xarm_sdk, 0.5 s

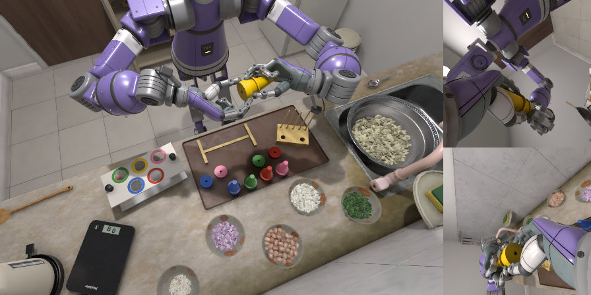R 467 -29 396, -17 99 1, 87 15 -47, 41, tips 13 15 124, 24 72 125, 7 71 125, -10 41 57. L 460 2 398, 11 -99 3, 99 11 -3, 32, tips 16 -23 124, 24 -69 125, 5 -69 124, -10 -43 56. Base. Camera 806 -199 855, -42 13 -90, 34 94 -2
right.set_servo_cartesian([467.0, -28.9, 395.8, -89.3, -61.9, 9.3])
right.set_gripper_position(367)
right.move_thumb(12.6, 14.9, 124.4)
right.move_index(24.0, 71.6, 125.3)
right.move_middle(6.5, 71.1, 124.8)
right.move_ring(-9.8, 41.4, 57.2)
left.set_servo_cartesian([459.6, 2.1, 397.8, -49.0, 87.7, -132.7])
left.set_gripper_position(281)
left.move_thumb(16.4, -22.5, 124.0)
left.move_index(23.9, -69.2, 125.1)
left.move_middle(4.7, -69.2, 124.4)
left.move_ring(-10.0, -43.5, 55.8)
base.move(0.0, 0.0, 0.0)

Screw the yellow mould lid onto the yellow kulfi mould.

right.set_servo_cartesian([466.6, -29.0, 398.7, -89.4, -59.7, 9.4])
right.set_gripper_position(234)
right.move_thumb(22.3, 59.9, 108.8)
right.move_index(20.7, 48.1, 117.5)
right.move_middle(4.8, 49.7, 116.8)
right.move_ring(-9.8, 42.6, 55.7)
left.set_servo_cartesian([459.3, 2.1, 398.4, 67.7, 87.9, -16.1])
left.set_gripper_position(150)
left.move_thumb(16.5, -62.5, 108.0)
left.move_index(21.3, -48.1, 118.0)
left.move_middle(5.0, -48.5, 115.3)
left.move_ring(-10.0, -43.6, 55.8)
base.move(-0.1, -0.2, 0.0)
